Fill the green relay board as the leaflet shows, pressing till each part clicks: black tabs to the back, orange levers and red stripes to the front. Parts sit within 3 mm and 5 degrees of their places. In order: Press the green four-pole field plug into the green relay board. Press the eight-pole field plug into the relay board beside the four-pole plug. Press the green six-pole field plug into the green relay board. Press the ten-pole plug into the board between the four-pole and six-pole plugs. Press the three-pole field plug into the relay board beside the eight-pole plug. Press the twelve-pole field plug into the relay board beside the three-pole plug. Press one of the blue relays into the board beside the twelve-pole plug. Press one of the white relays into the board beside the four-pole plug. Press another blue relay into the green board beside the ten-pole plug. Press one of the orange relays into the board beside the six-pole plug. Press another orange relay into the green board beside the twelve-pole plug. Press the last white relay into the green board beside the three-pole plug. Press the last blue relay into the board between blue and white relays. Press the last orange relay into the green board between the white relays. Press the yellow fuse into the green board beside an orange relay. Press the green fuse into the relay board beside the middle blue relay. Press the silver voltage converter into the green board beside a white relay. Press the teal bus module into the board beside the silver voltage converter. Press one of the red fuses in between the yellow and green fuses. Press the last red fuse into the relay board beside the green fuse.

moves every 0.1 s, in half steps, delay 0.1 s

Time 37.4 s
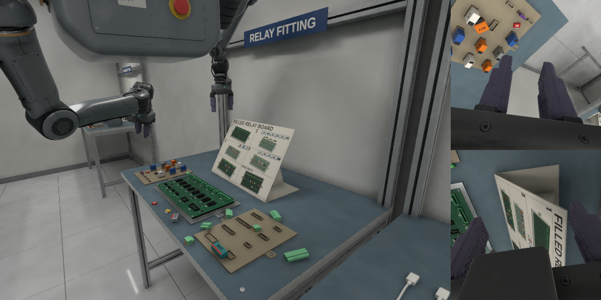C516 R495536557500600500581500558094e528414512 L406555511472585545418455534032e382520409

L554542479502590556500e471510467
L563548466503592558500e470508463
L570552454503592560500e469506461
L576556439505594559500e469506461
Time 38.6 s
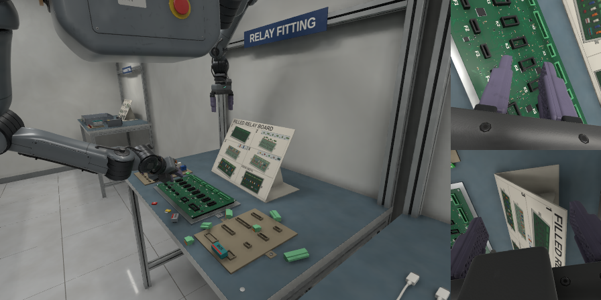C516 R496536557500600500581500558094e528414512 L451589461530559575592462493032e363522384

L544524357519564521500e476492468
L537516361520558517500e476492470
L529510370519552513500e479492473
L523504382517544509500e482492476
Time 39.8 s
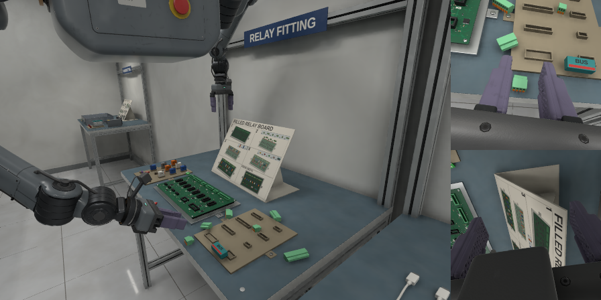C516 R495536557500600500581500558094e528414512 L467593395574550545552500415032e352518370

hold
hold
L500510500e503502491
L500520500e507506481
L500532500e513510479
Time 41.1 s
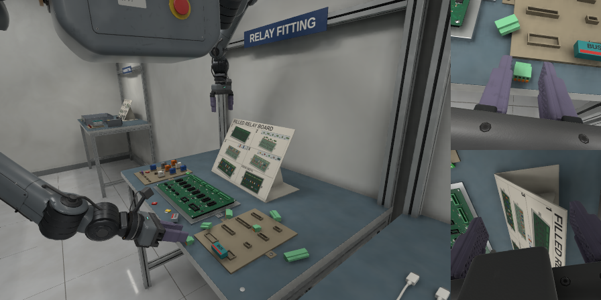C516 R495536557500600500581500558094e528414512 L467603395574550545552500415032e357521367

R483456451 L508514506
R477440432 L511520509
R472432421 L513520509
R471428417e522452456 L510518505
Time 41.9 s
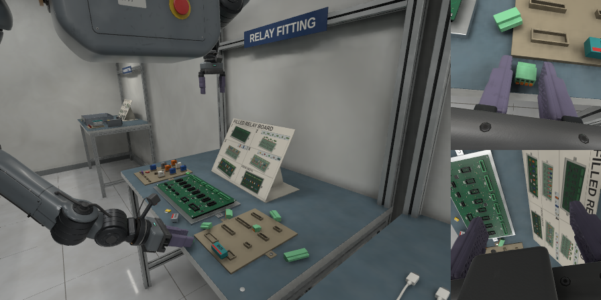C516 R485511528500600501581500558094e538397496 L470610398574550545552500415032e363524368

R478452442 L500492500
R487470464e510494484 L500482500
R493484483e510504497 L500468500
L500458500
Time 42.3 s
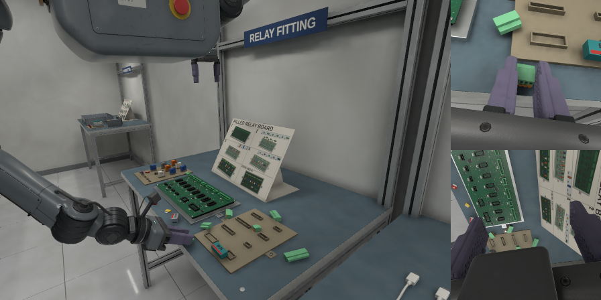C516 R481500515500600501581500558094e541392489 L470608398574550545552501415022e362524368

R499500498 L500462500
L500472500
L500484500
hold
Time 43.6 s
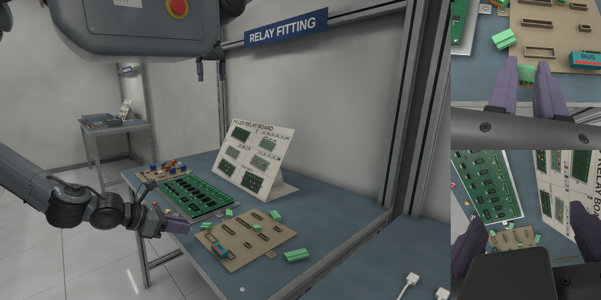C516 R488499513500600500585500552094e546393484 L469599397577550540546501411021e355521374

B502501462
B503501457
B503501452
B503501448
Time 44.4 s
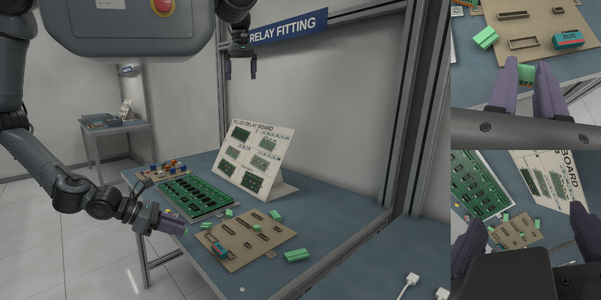C516 R520499500500600500597500524094e566393456 L467599395585550515517501402021e351521405

B505502430
B505501427
B505501425
L502500499498500501500 B505501422
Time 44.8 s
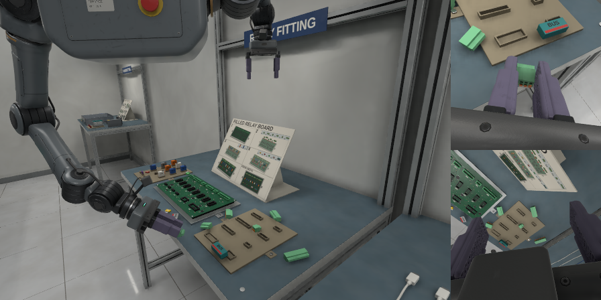C516 R539499484500600500600500502094e575393432 L465599393586550496495501400021e354521429

B505502420
B506502419
B506501418
B506501417
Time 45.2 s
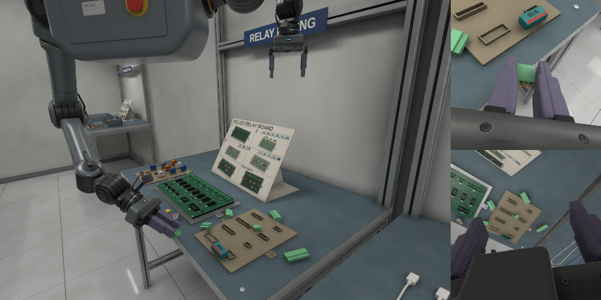C516 R557499462500600500597500478094e578393403 L462599392583550475471500404021e363521454

B505502416
B505502416
B506501416
B506501417
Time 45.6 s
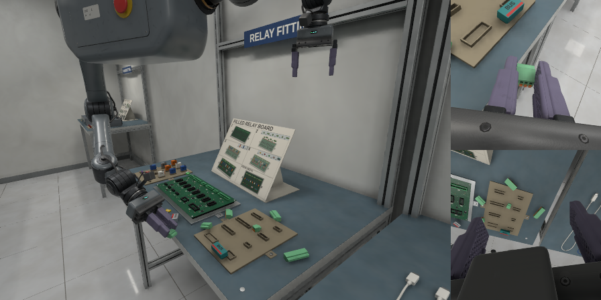C516 R568499435500600500588500453094e574393373 L459599392573551454447500415021e380521478

B505501418
B505502418
B505502420
B506502422
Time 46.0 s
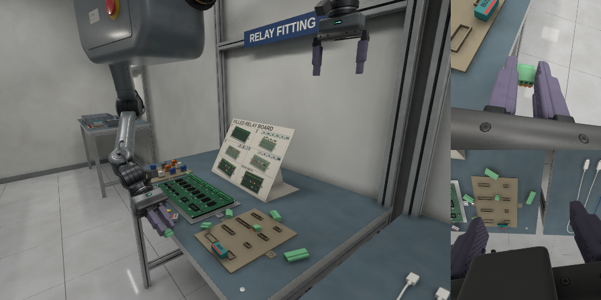C516 R573499407500600500573500432094e563393345 L457599393559550437427500431021e401521496

B506501424
B505501426
B504501429
B504501432
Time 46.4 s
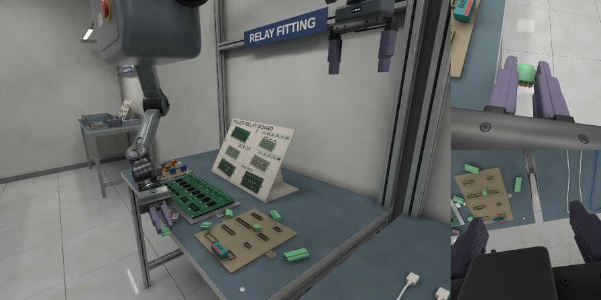C516 R571499380500600500556500417094e546393322 L455599394543550425413500450021e425521507

B504501435
B504501439
B504501443
B504501447
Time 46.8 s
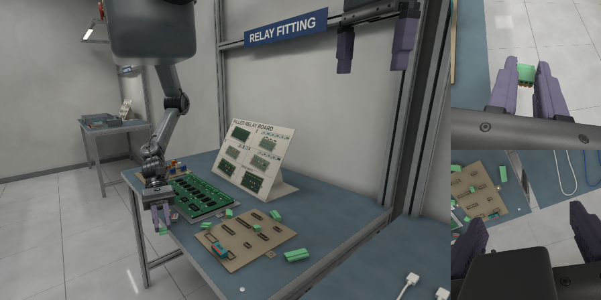C516 R564499359500600500538500408094e528393307 L453599395527550418405500468021e447521512

B503501451
B503501455
B503501460
B502501465
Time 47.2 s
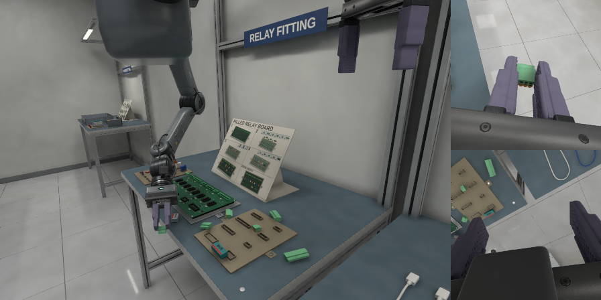C516 R556499344500600500524500403094e512393297 L452599397515550415401500483021e464521513

B502501470
B502501475
B501500480
B501500485
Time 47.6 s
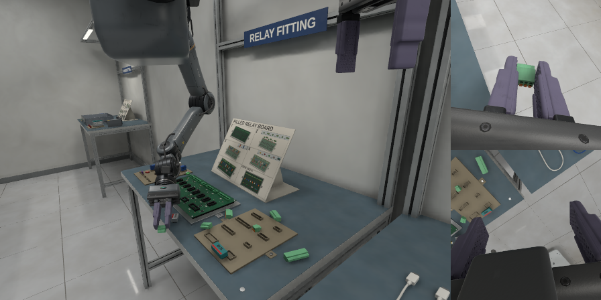C516 R551499336500600500515500401094e501393293 L451599398507550414400500492021e474521512

B501500490
hold
hold
hold
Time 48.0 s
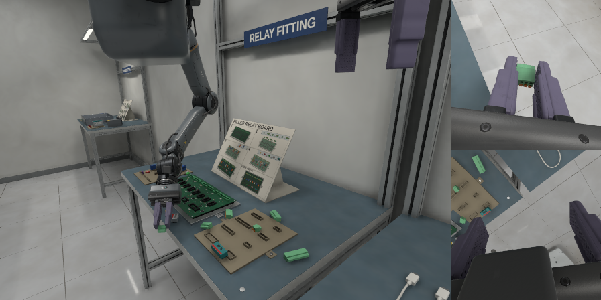C516 R549499334500600500513500401094e498393292 L451599398505550414400500494021e478521512

L505498515503496511500
L511496536508490527500
L517494564513480544500
L521490583520474559500e492448582
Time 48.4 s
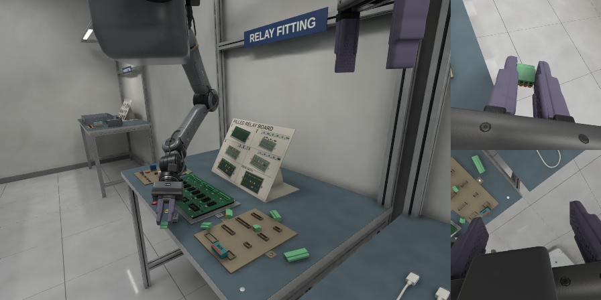C516 R549499334500600500513500401094e498393292 L453599403502555416402486488021e479519515

L524490591521470563500e483440587
L524492593523468562500e481440575
L522496585524470558500e489444560
L520498580522470552500e501450546
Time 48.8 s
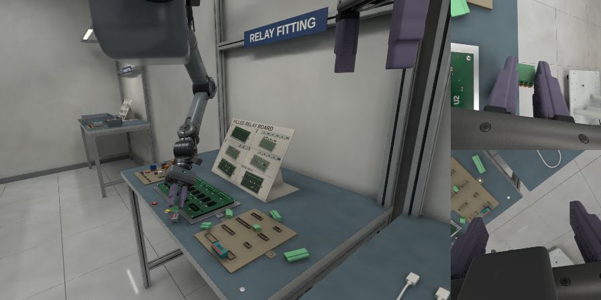C516 R549499334500600500513500401094e498393292 L458597423492567426424448461021e476507533

L520498573522470546500
L519500569524472543500
L517502568523472541500
L517500568524470539500
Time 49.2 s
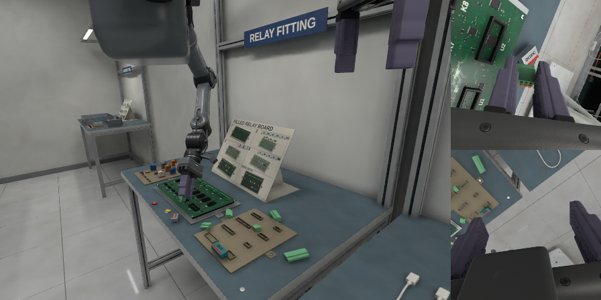C516 R549499334500600500513500401094e498393292 L462597440483575436457436437021e476496542

L517500570526468538500
L520500573528466537500
L522500579531464539500
L520502586536460541500
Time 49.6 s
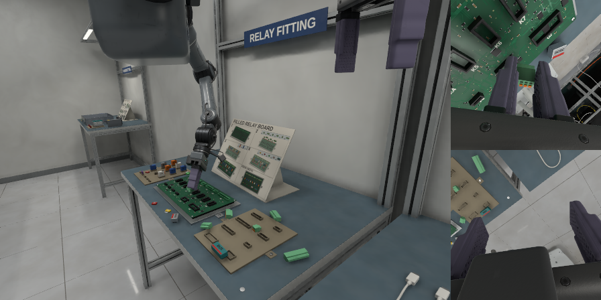C516 R549499334500600500513500401094e498393292 L466596456475581447494444418021e476489547

L524506591542454542500
L525508595544450541500
L525512595545452537500
L522516585541458531500e520492498
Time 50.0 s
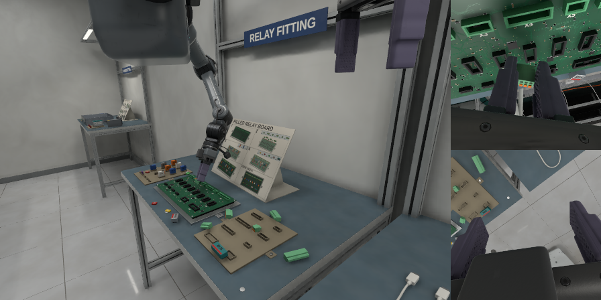C516 R549499334500600500513500401094e498393292 L471598477465586462539476411021e476483550

L515516556528470523500
L509512529516484512500
L502508512507494504500
L501504504502498501500
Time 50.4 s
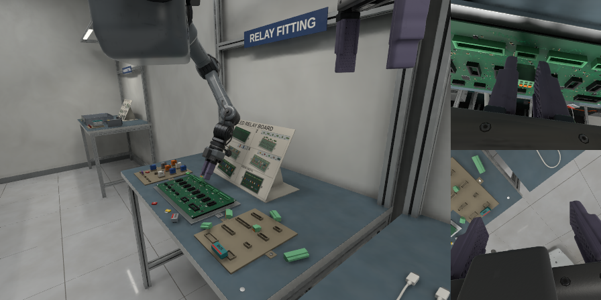C516 R549499334500600500513500401094e498393292 L474600488459587471557500418021e479482549

hold
hold
L502504499
L502508499
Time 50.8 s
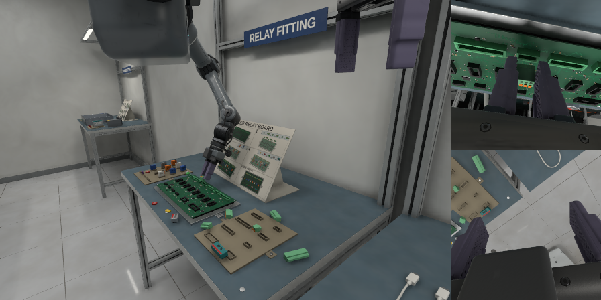C516 R549499334500600500513500401094e498393292 L474601488459587471558500418021e480483549

L502512499
L502514501
L502516501
L500518500
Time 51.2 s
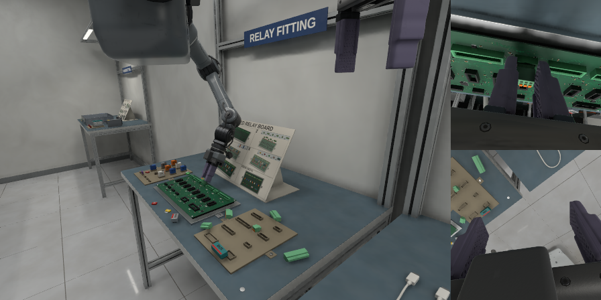C516 R549499334500600500513500401094e498393292 L475603488459586471558500418021e480484548

L500518500
L499518498
hold
hold
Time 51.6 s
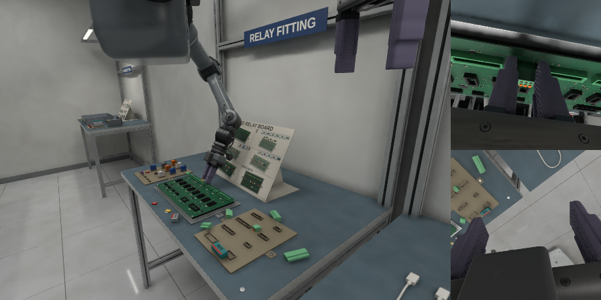C516 R549499334500600500513500401094e498393292 L475605488458586471558500418021e481485547

L500506500501500498500
L499500498
L499498498
hold
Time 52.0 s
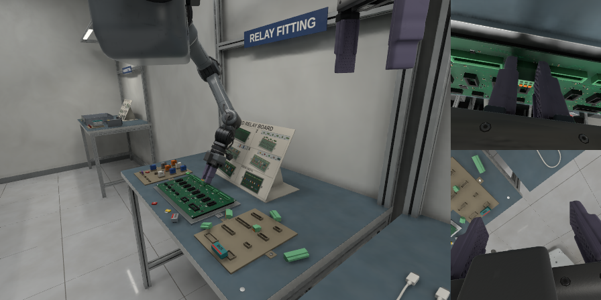C516 R549499334500600500513500401094e498393292 L475605488459587471558500418021e481485547

hold
L500498500498500501510
hold
hold
hold
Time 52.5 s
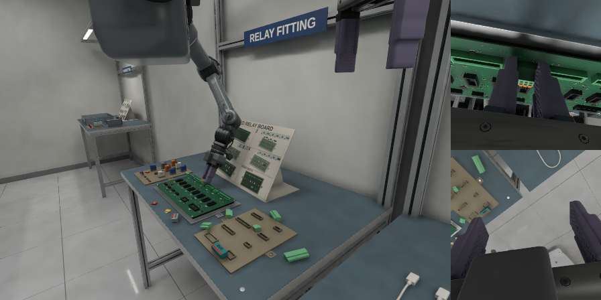C516 R549499334500600500513500401094e498393292 L475605488459586471558500418021e481485547

hold
hold
L502496501
L505486503
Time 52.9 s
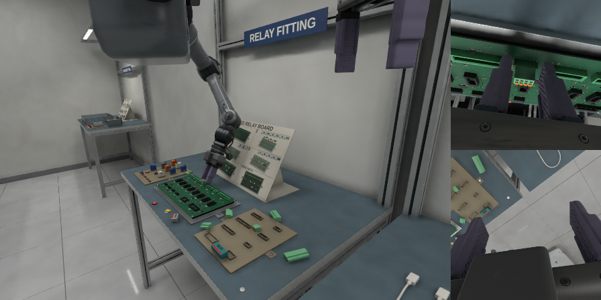C516 R549499334500600500513500401094e498393292 L475604488459586471558500418031e481485547

L510474499501502498500
L518464490501504496500
L529466464501512489509
L537478428501520481500
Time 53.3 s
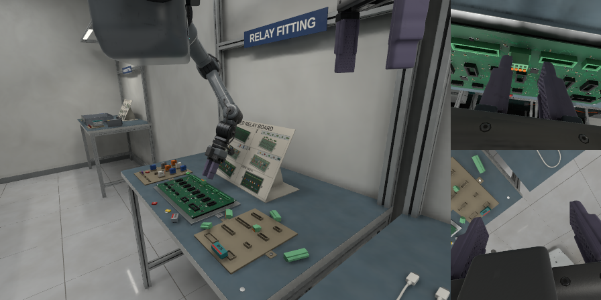C516 R549499334500600500513500401094e498393292 L478598487461588472555499417031e480482549

L542492397501528477519
L544504384502532472500e574550440
L547512379504534472500
L544516378506534473500
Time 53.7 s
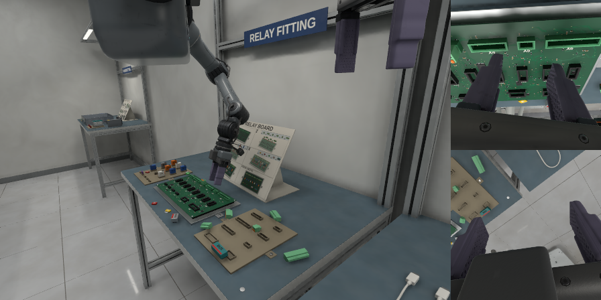C516 R549499334500600500513500401094e498393292 L487597464473594481535491407050e491489541

L543520380506534473500
L541524387507534475500
L535522408507528481500
L524516436504518486500
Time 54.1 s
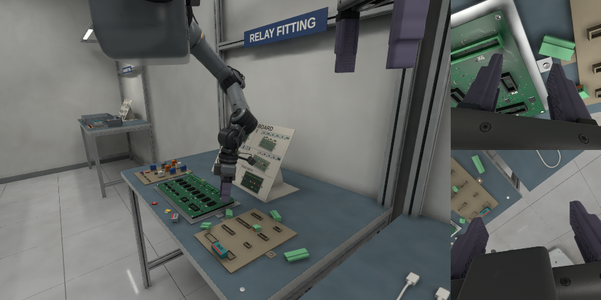C516 R549499334500600500513500401094e498393292 L497602438488599491508492401050e508502517

L513510467504510493500
L503504489501504498500
hold
hold
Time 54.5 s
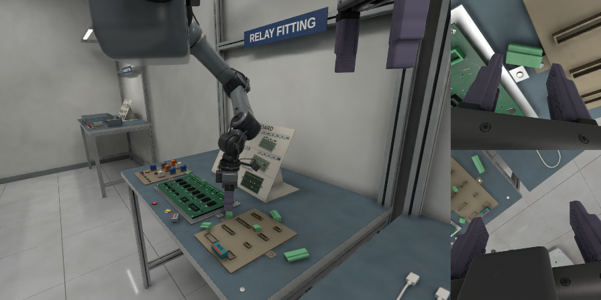C516 R549499334500600500513500401094e498393292 L499604431492599494500494400050e512506505

hold
L502504499501500504500
L502506499504502507500
L502512499507502508500
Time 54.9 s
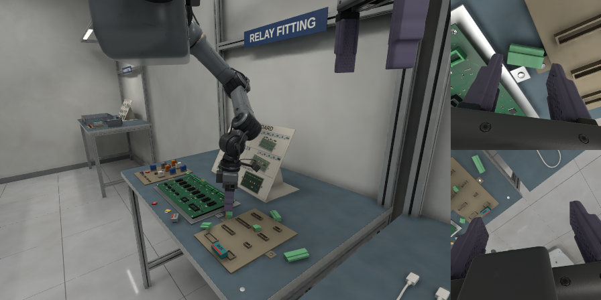C516 R549499334500600500513500401094e498393292 L499604432490599494500494400050e512506505

L502518499507502510500
L498520501505502509500
L498520501
L499516502
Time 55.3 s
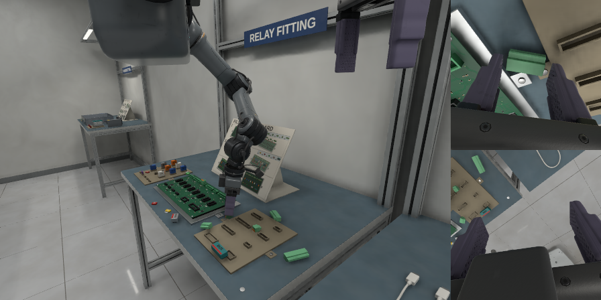C516 R549499334500600500513500401094e498393292 L499608431484599499499498400050e513507500

L498510501500500500460
L500504500500500500460
L500500500500500500460
L500500500500500500460
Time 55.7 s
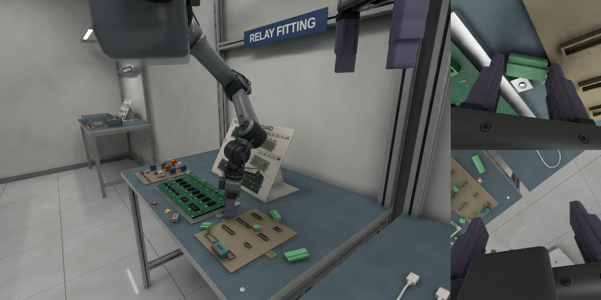C516 R549499334500600500513500401094e498393292 L499610432484599499499499400043e513508499

L500500500500500500490
L500500500500500500490
L500498500500500500490
L500490500e508492500
L506480500
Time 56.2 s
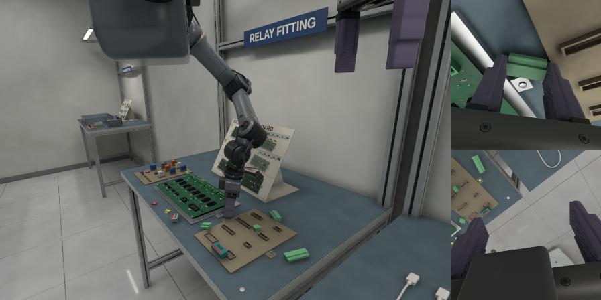C516 R549499334500600500513500401094e498393292 L499609432484599499499499400042e513508499

L524466503501498498500
L545456505501496496500
L576458508500496494500
L602466511501496491500
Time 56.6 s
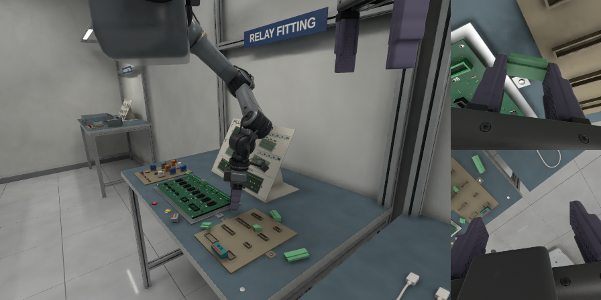C516 R549499334500600500513500401094e498393292 L507601432486599499501499400042e516504501

L616480511503494491500
L618494510501494491500
L616506511501492489500
L612518512500492487500
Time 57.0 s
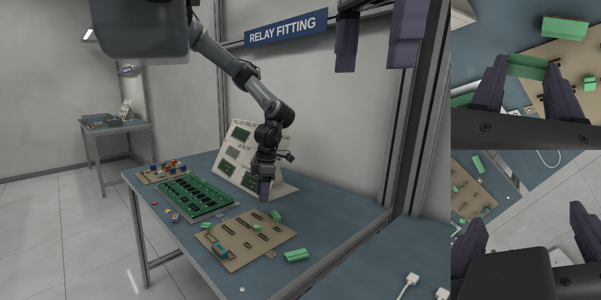C516 R549499334500600500513500401094e498393292 L532598435493600500505500400042e522497500

L595532509501496489500
L571540508500496492500
L539536505
L514526504501500498500
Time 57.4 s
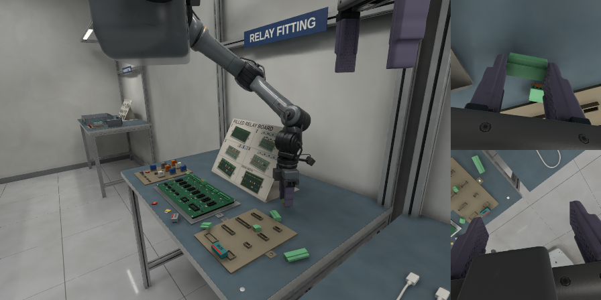C516 R549499334500600500513500401094e498393292 L551605437499600500510500400042e525496495

L502512499
hold
L500500500
hold
hold
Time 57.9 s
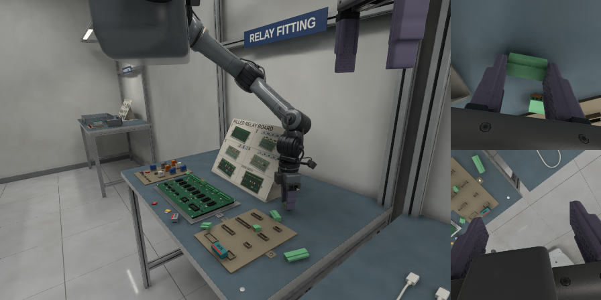C516 R549499334500600500513500401094e498393292 L552608437500600500509500400042e524498493

L500502500
hold
L500506500
L500508500
L498510499
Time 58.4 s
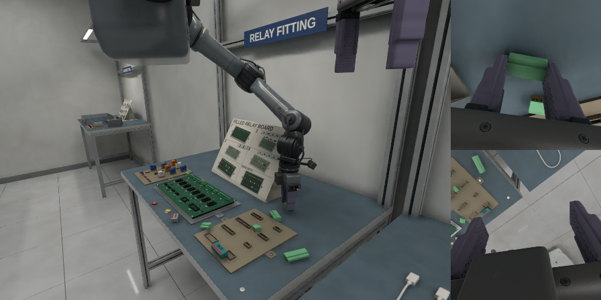C516 R549499334500600500513500401094e498393292 L552608437500600500509500400042e524498492

L498510499
L500506500
L501504502499498498512
hold
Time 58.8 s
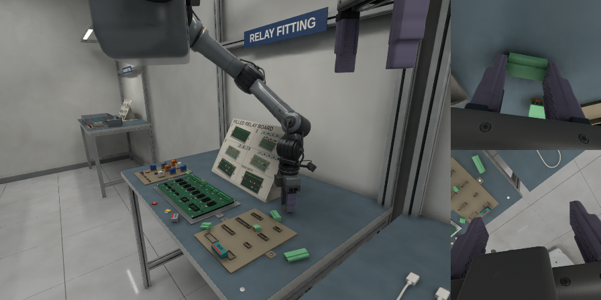C516 R549499334500600500513500401094e498393292 L552610437500600500509500400042e524499491

L501504502500500500500
hold
L500504500
hold
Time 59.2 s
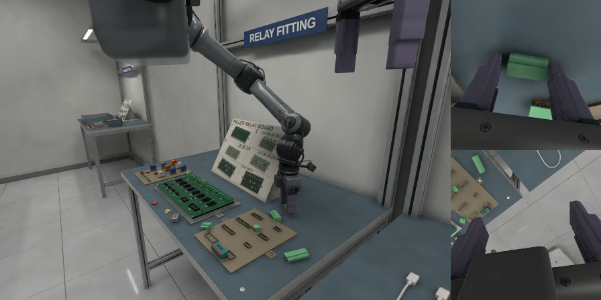C516 R549499334500600500513500401094e498393292 L552610437500600500510500400054e524499492

L500498500
L500490500
L500480500
L502462499
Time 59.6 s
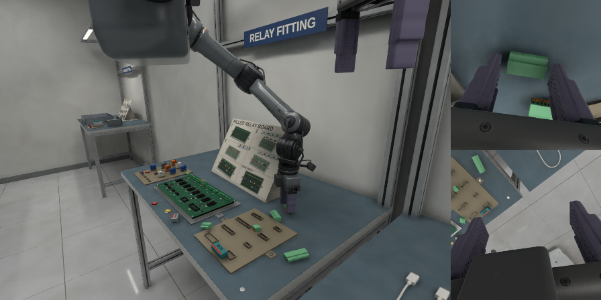C516 R549499334500600500513500401094e498393292 L552609437500600500510500400054e524499492

L502444499
L501428502
L501422502500500500497e516462526
L500436500500500500497
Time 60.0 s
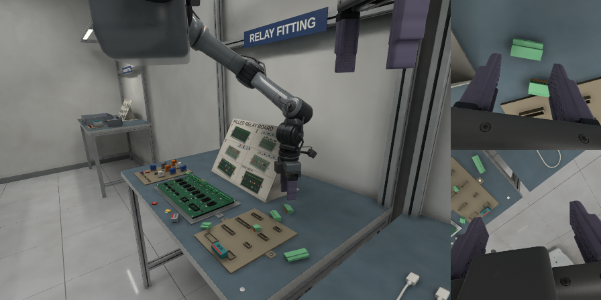C516 R549499334500600500513500401094e498393292 L552596437501600500510500400054e526494497

L500458500
L498480499
hold
hold
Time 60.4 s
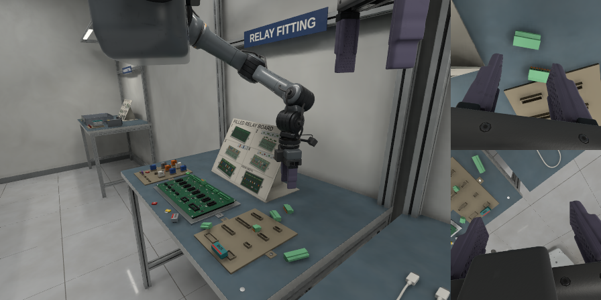C516 R549499334500600500513500401094e498393292 L552587437501600500510500400051e528489500

L500500500
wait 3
L500504494498502499500
L500508485495504497500
L499512475491504497500
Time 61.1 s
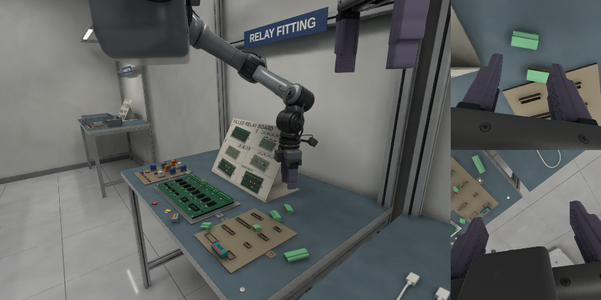C516 R549499334500600500513500401094e498393292 L552588436501600499509499400051e528489500

L500516465486506496500
L501520454483508493500
L500522446481508491500
L501520441479510487500
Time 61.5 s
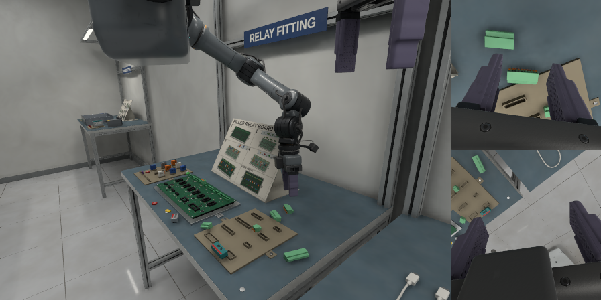C516 R549499334500600500513500401094e498393292 L552592427505599488503488401051e526492500

L504520436476510484500e478530503
L505518434476510482500e471536502
L507514435477508478500e471536502
L514510435475506474500e470534503
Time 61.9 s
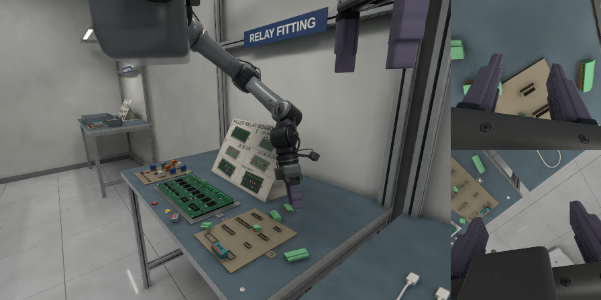C516 R549499334500600500513500401094e498393292 L553596413515594471493471404051e522498499

L515506441477506472500e467536502
L516502449480502468500e463536501
L519498459484500467500e461538501
L520494471488496466500e458538500
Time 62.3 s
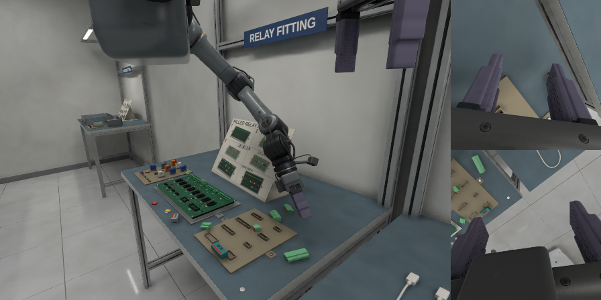C516 R549499334500600500513500401094e498393292 L556597400534583456483459410051e515506499

L521490485491492465500e456536501
L518490499495490464500e454534499
L516490512500488465500e454534499
L512490526503484468500e454532499
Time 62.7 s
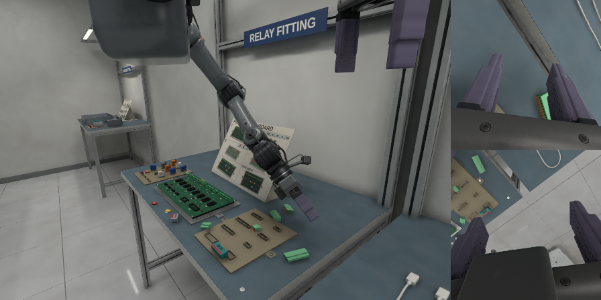C516 R549499334500600500513500401094e498393292 L561595398556569454477460411051e506513499

L508492539508482470500e453528497
L502494549511480474500e453526496
L495494558514480477500e453524496
L488496564517480480500e455522497
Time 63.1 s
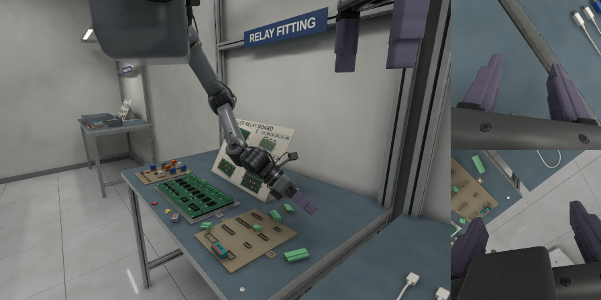C516 R549499334500600500513500401094e498393292 L562593407574558467482470406051e496520498

L482498566518478484500e458520494
L478500565517478488500e462520493
L475500562518480490500e465516494
L472500561519482492500e467514493
